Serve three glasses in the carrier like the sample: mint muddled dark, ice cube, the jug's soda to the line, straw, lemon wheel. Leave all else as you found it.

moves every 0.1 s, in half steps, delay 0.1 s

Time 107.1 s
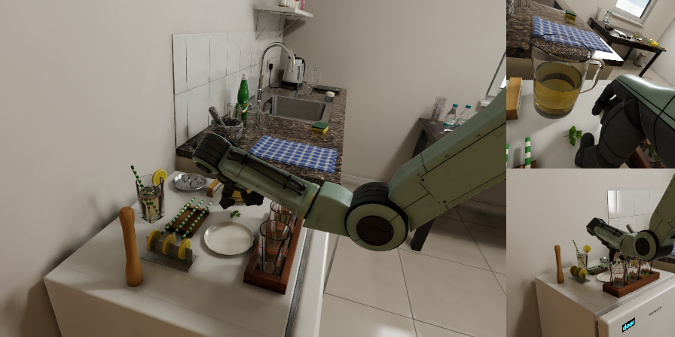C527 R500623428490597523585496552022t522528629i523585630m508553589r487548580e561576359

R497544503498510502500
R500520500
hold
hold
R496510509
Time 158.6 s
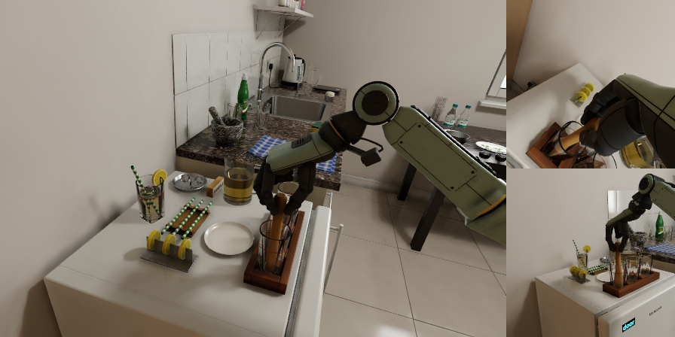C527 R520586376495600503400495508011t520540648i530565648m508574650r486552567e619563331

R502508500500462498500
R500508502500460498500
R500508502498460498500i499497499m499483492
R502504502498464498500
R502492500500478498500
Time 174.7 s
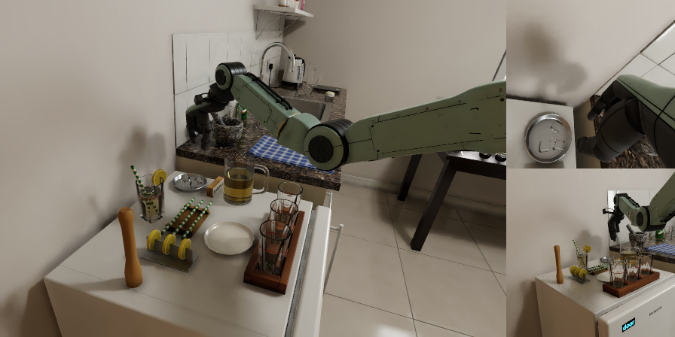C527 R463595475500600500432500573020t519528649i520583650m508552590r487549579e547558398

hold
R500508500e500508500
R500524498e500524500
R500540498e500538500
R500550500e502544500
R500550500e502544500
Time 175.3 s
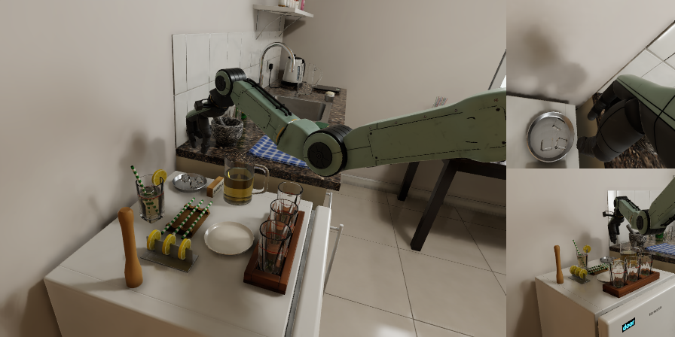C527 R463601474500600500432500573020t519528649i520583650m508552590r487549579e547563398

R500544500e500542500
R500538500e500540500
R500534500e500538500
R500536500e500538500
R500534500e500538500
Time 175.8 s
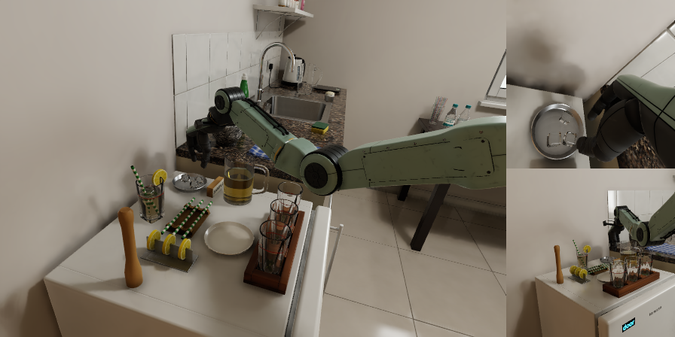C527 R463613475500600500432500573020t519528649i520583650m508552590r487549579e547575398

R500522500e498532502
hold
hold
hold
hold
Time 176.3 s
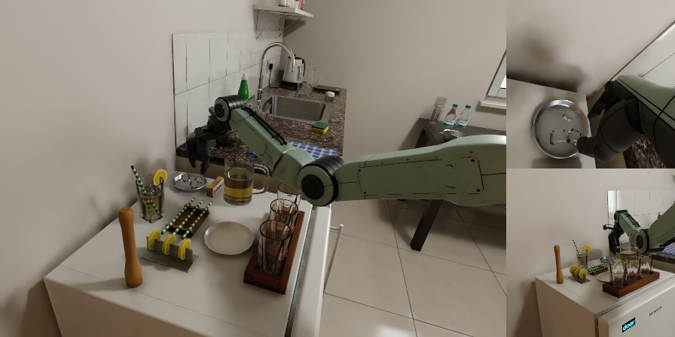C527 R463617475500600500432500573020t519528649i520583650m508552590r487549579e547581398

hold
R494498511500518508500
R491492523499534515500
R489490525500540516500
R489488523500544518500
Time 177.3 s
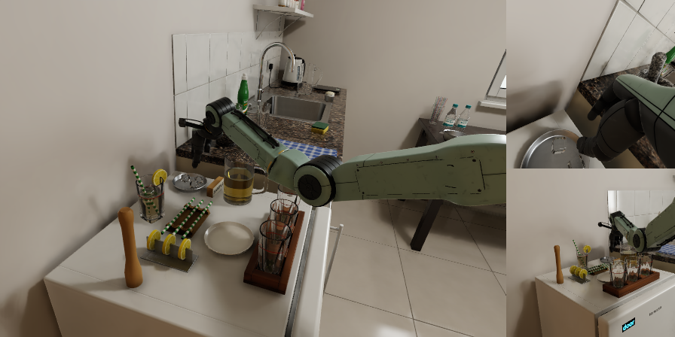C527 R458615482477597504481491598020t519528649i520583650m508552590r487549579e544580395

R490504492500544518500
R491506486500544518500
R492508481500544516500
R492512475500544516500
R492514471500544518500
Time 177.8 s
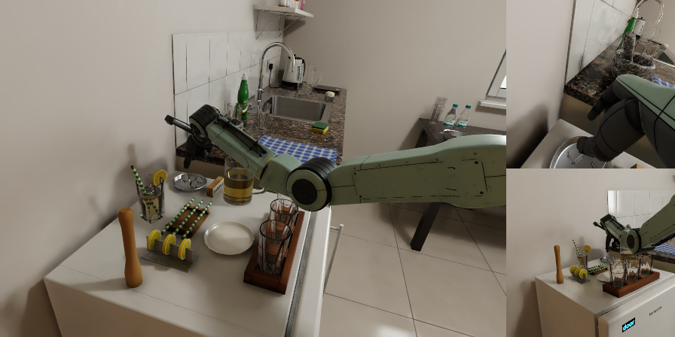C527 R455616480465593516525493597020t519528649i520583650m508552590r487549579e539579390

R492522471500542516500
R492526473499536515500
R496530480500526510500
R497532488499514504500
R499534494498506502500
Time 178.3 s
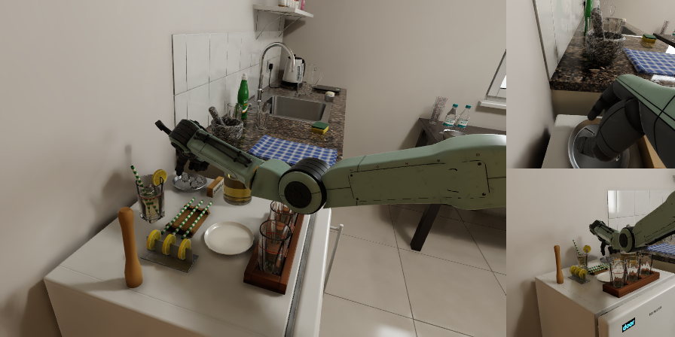C527 R453622474460587529557499582020t519528649i520583650m508552590r487549579e534577384

R500530498
R500518498
R500504500500500500500
hold
R500500500
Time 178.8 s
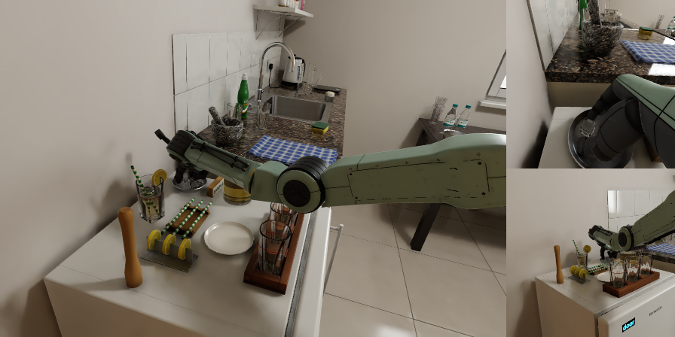C527 R452628473460587530560500580020t519528649i520583650m508552590r487549579e533576384

Rt500502500i500498500
Rt500505500i501494500
Rt500509500i501491500
Rt500511500i501489500
Rt500510500i500495500
Rt500501499i500497499
Rt501506498i502491497m500500497r500500498
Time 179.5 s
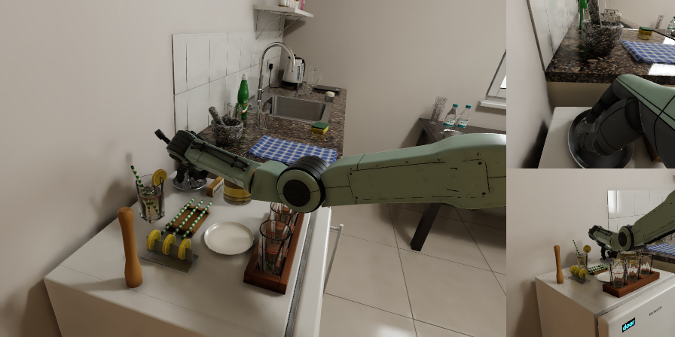C527 R452628473460587530560500580009t519536649i520576651m508552590r487549579e533576384

Rt502511496i503485495m500499496r500500496
Rt502514496i503485495
Rt502516495i502485495m500500496r500500496
Rm500500496r500500497
Rm500500496r500500497
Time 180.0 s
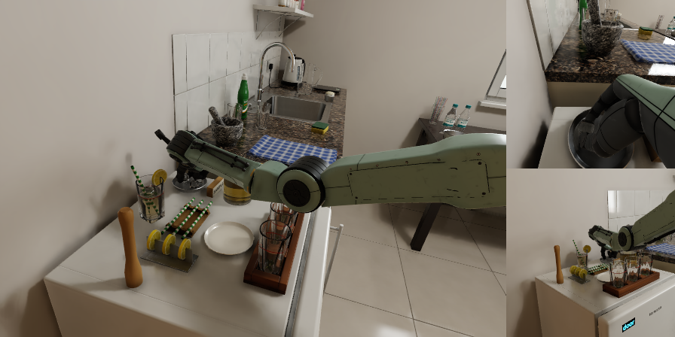C527 R452628473460587530560500580008t519536648i522574650m508552586r487549575e533576384

R500496500t502515496m500500496r500501497
R500484500
R500470500m500500496r500501497
R500466500
R500470500i502485496m500500497r500501497
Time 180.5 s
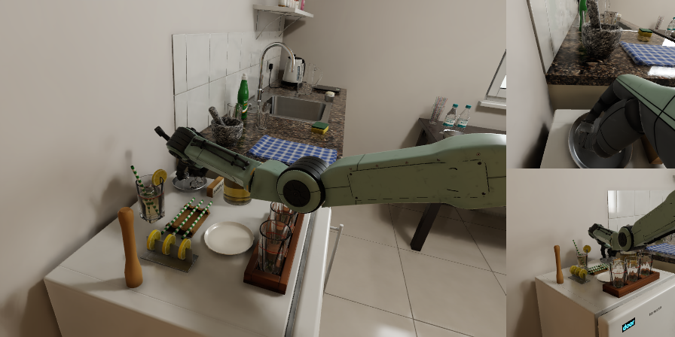C527 R452625473460587530560500580008t519536648i521574650m508552580r487550571e533577384

R500482500
R500494500m500501498
Rm500502499r499501499
hold
hold
hold
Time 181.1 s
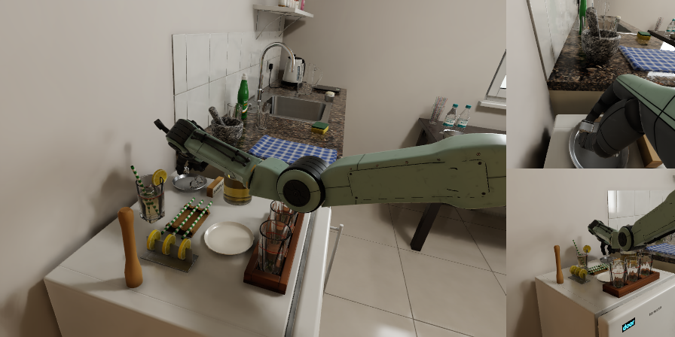C527 R452621473460587530560500580009t520536648i521574650m508554576r486552567e533576384

hold
R502498500
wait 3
R500498500
R500488500e498484500
R500474500e498470500
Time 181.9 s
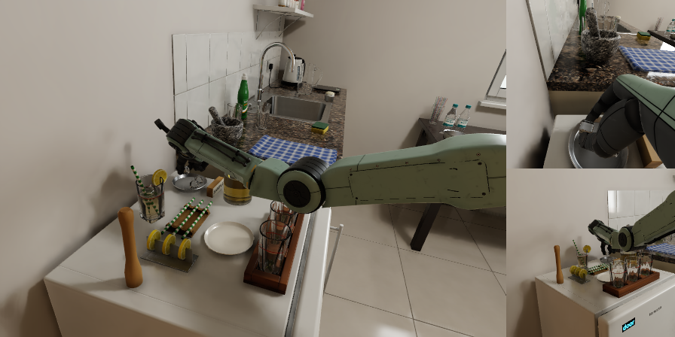C527 R453620473460587530560500580009t520536648i521574650m508554576r486552567e533577384

R500462500e498460500
R502454500e498458500
R500444500e498454500
R500448500e498454500
R500456500e498456500
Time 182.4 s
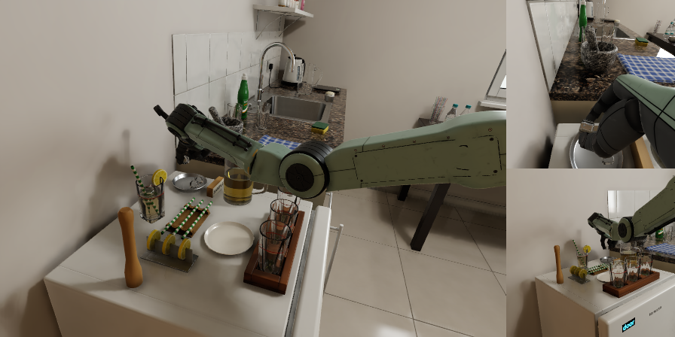C527 R453609473460587530560500580009t520536648i521574650m508554576r486552567e533566384

R500456500e500458500
R500456500e500458500
R500458500e500456500
R500460500e500456500
R500458500e500458500
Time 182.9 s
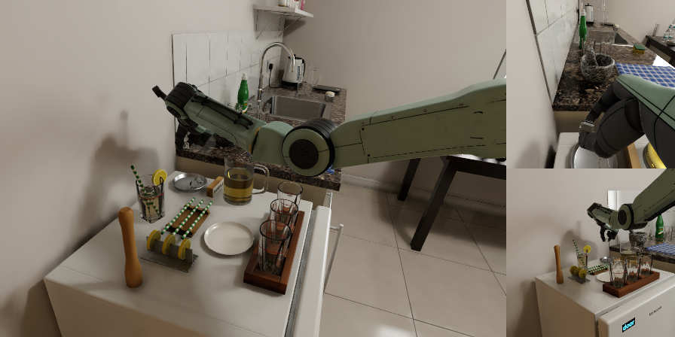C527 R452597473460587530560500580009t520536648i521574650m508554576r486552567e533554384

R500458500e500458500
R502458500e500458500
R502460500e500458500
R500470500e500458500
R500482500e498472500
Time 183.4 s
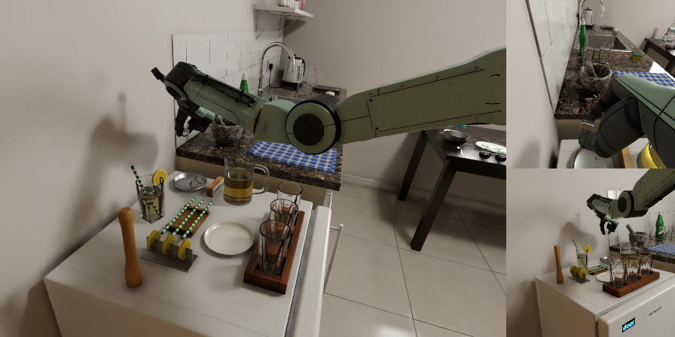C527 R453585473460587530560500580009t520536648i521574650m508554576r486552567e533542384

hold
hold
hold
hold
R511500483500494498500
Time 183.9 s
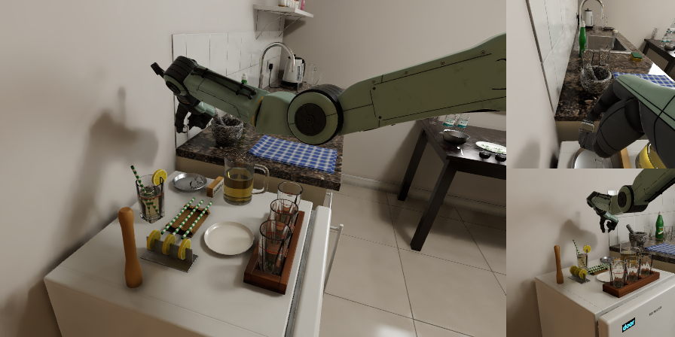C527 R453583473460587530560500580009t520536648i521574650m508554576r486552567e533539384

R523502466501488494500
R530506459501486494500
R532504452500484492500
R537506445500482490500
R541506442500480490500
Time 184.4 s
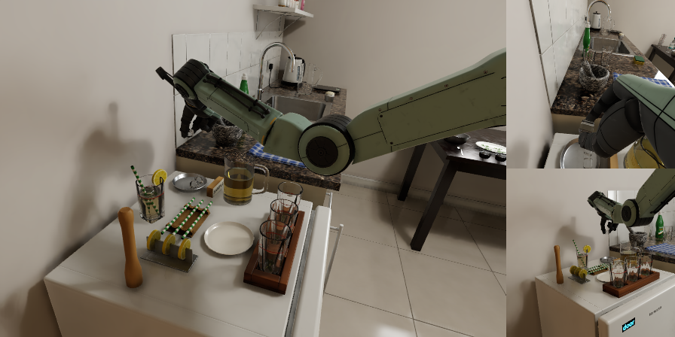C527 R459584464461589526551497586009t520536648i521574650m508554576r486552567e541553378

R546506437498476490500
R552506429497474488500
R557508422499472486500
R555510416499470484500
R557508414499470484500
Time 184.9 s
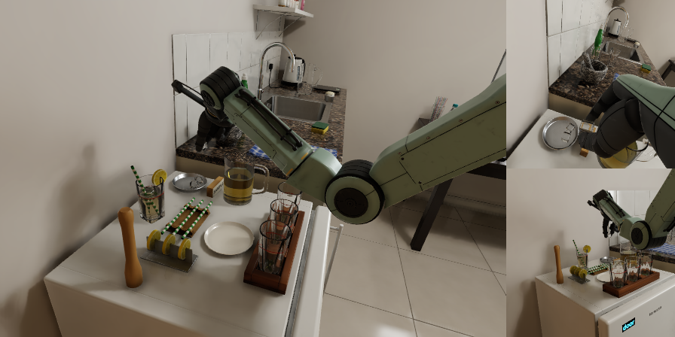C527 R472586446466592517529493595009t520536648i521574650m508554576r486552567e555571367

R559508415499470486500
R559510415499468484500
R557510416499468484500
R557508414499470484500
R557508414499470484500
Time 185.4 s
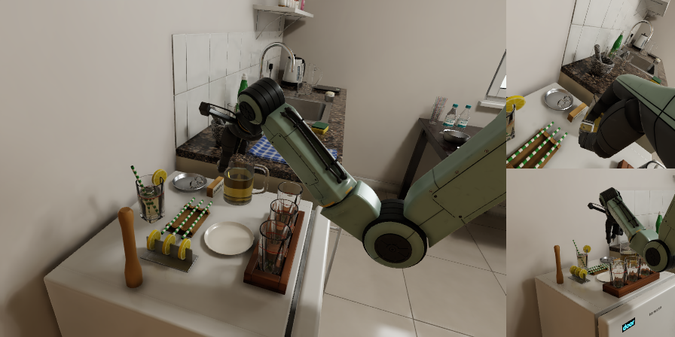C527 R489588422475597509499491600009t520536648i521574650m508554576r486552567e572584355

R557510414497470484500
R557510414497468484500
R559510415499468484500
R559510413499470484500
R557510414497470484500
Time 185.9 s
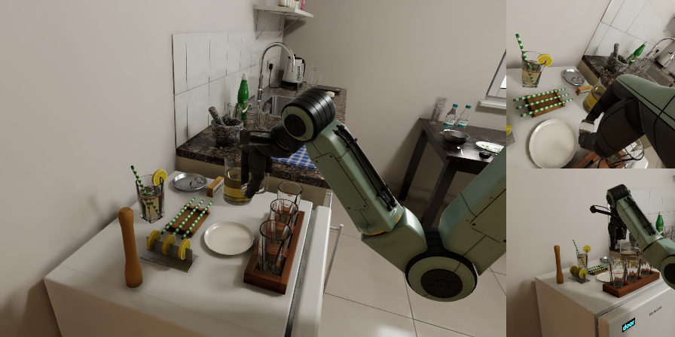C527 R506590398487599503469493595009t520536648i521574650m508554576r486552567e588590345

R555514416497470484500
R546522431497474486500
R530532450498482490500
R517528474499490494500
R506514490
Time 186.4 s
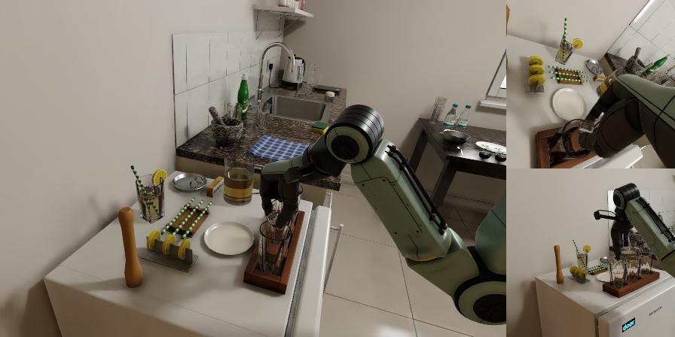C527 R519595378499600501447499585009t520536648i521574650m508554576r486552567e604593338

hold
hold
R500500500498500500500t502514496
Rt501507498i501493498
Rt500499500i500501500
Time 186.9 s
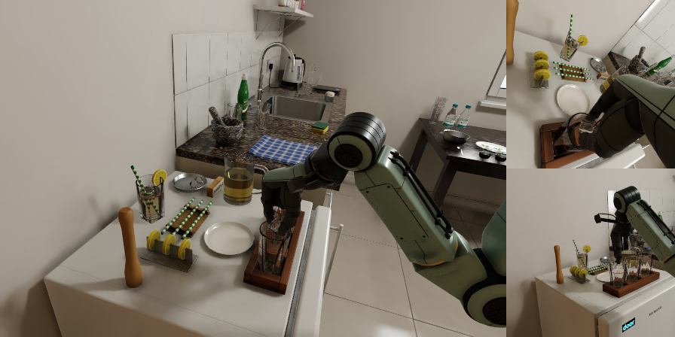C527 R520597376500600500445500584009t520536648i521574650m508554576r486552567e606593338

hold
hold
Rt500499500i500501500
Rt500499500
Rt500495500i499506500m500500501r500499501
Rt500493500i499508499m500498504r500498506
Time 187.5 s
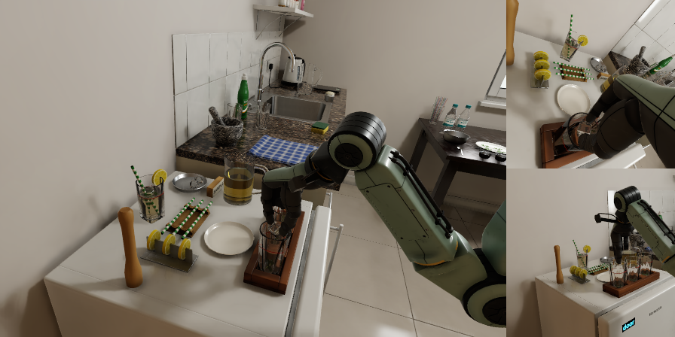C527 R520597376500600500445500584013t519534648i521577650m508554576r486552567e606593338

Rt500495500i499506499m500499504
Rt500498500m500499508r501499506
Rm500500507r501499506
Rm500500504r501499506
Rm500500503
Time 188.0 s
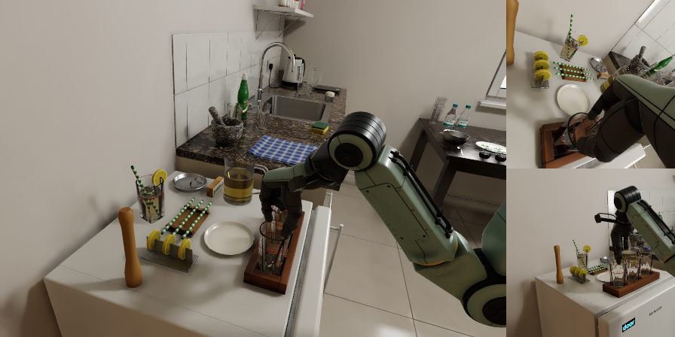C527 R520597376500600500445500584021t519528648i520584650m508552584r487549575e606593338

Rm499500503r500500502
R493490508
R485478518m500500503
R465478538
R444490561500498500500
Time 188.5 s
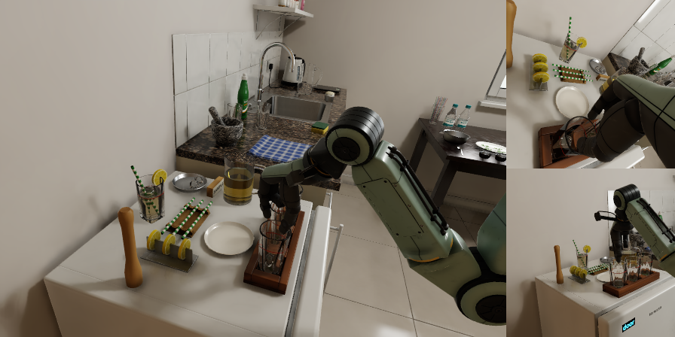C527 R519595378499600500445500584021t519528648i520584650m508552588r487549579e603593339

R432496574
R431498579502498500500
R434498580502496500500
R436500582
R438502583500498502500
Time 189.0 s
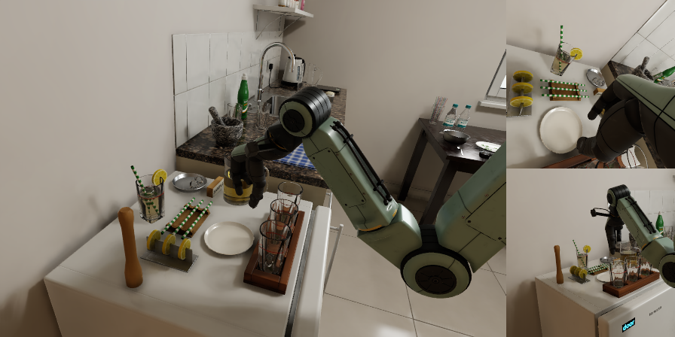C527 R501593398501600499443501582021t519528648i520584650m508552589r487549579e583589348

R439504587500496502500
R444506590
R448508589503498503500
R450510591503498503500
R453510592502498502500
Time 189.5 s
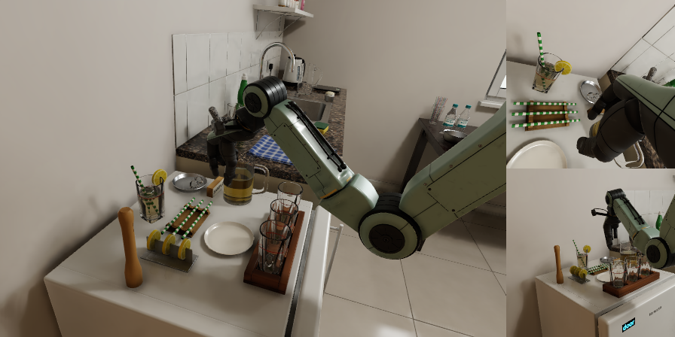C527 R485595422501600499441501581021t519528648i520584650m508552589r487549579e569581362

R457512593502496502500
R462514596
R466516598502498502500
R468516597502498502500
R472518594503498503500
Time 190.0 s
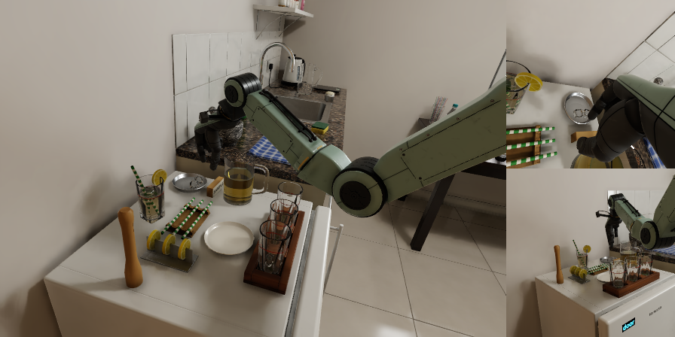C527 R474598448501600499439501579021t519528648i520584650m508552589r487549579e559569377

R476516587503498503500
R478516578
R480512570502498502500
R484510550
R491506526
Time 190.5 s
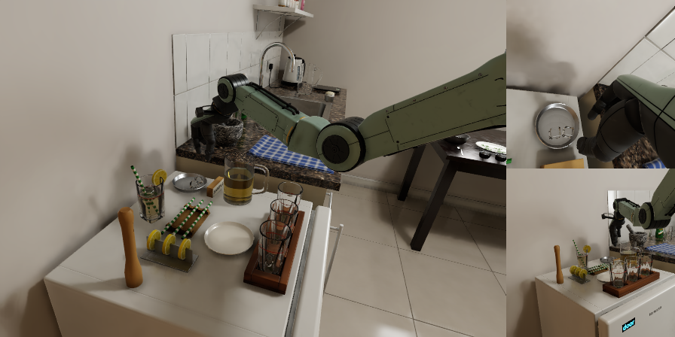C527 R467602471501600499437501578021t519528648i520584650m508552589r487549579e551553392

hold
hold
hold
hold
hold
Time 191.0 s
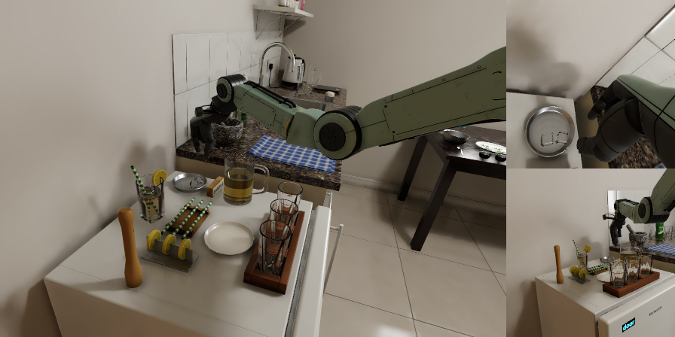C527 R466603475500600500437500578021t519528648i520584650m508552589r487549579e550550394

hold
hold
R498502500
R498514500e498512500
R500528500e500532500
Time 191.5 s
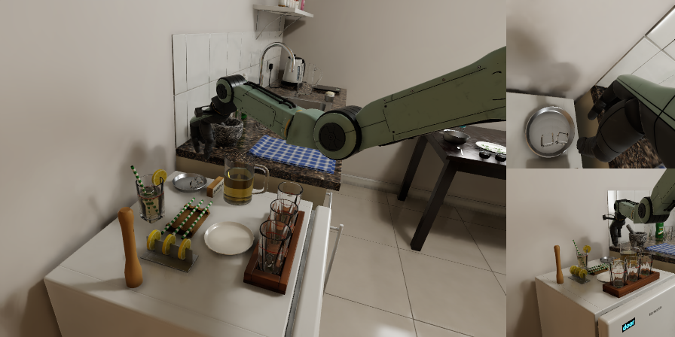C527 R465604475500600500437500578021t519528648i520584650m508552589r487549579e550550394

R500544498e502544500
R500548500e500544500
R500550500e500542500
R500542500e500540500
R500528500e500540500
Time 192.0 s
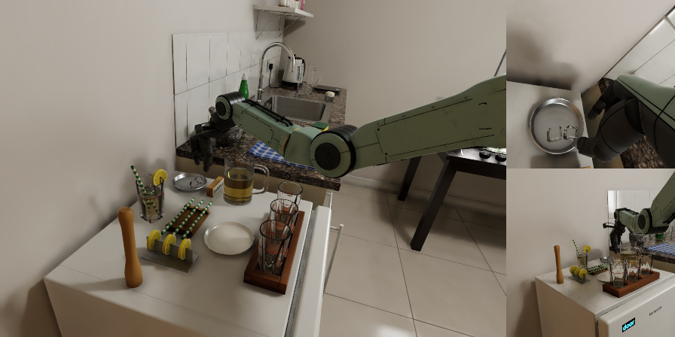C527 R466616475500600500437500578021t519528648i520584650m508552589r487549579e550561394

R500512500e500524500
hold
hold
hold
hold
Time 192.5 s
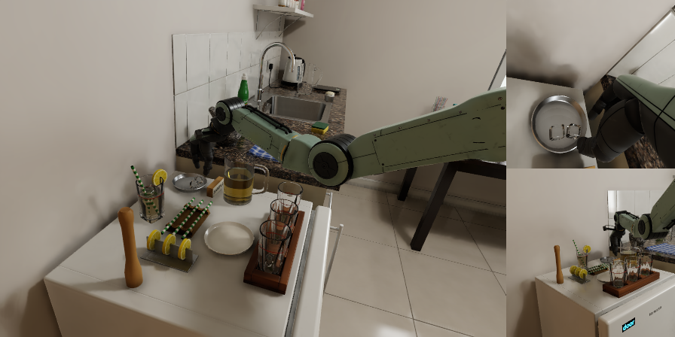C527 R465619475500600500437500578021t519528648i520584650m508552589r487549579e550566394

R492506492508500488500
R484508483518500478500
R479510480521498475500
R482514482519498475500
R489520488513500485500
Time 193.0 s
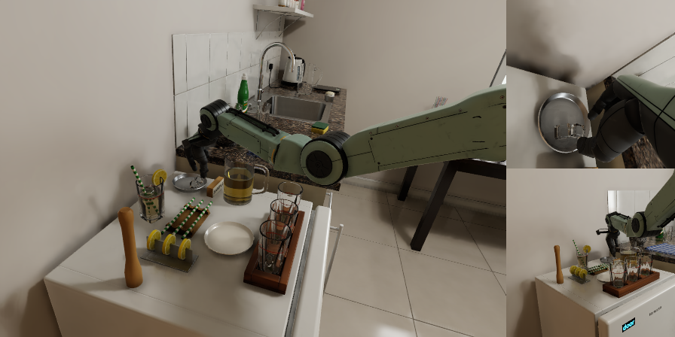C527 R463621472515598512437500577021t519528648i520584650m508552589r487549579e545564391

R495524495507500494500
R500528500
R500526500
R500516500
R500506500
